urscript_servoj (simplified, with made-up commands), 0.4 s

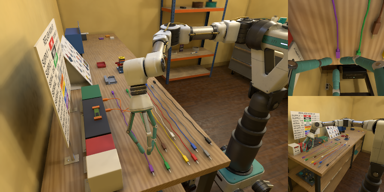R joints 92 19 -94 80 104 -59 -91, 681 103 71, 2 50 -87, -84 47 25, 20, tips 0 -16 199, 14 8 199, -14 8 199. Torso joints 316. Base. Camera 836 505 567, -28 -80 -53, -94 33 0
servoj([1.6086, 0.3374, -1.6420, 1.3922, 1.8238, -1.0289, -1.5964])
rq_move(226)
set_thumb([0.000, -0.016, 0.199])
set_index([0.014, 0.008, 0.199])
set_middle([-0.014, 0.008, 0.199])
set_torso([0.316])
set_base([0.000, 0.000, 0.0000])

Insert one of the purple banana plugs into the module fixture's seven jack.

servoj([1.5649, 0.2777, -1.6567, 1.3426, 1.8018, -0.9948, -1.6220])
